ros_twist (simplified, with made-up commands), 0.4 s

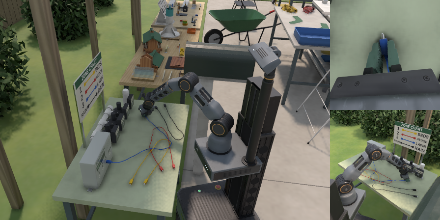R 438 -442 839, 15 -43 -89, -95 -31 -1, 14. Base. Camera 755 1289 2061, -22 -80 -56, -97 25 2

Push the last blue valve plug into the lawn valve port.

twist: {linear: {x: -0.001, y: 0.007, z: 0.024}, angular: {x: 0.00, y: 0.00, z: 0.00}}
gripper: {position: 0.000}
cmd_vel: {linear: {x: 0.000, y: 0.000}, angular: {z: 0.000}}
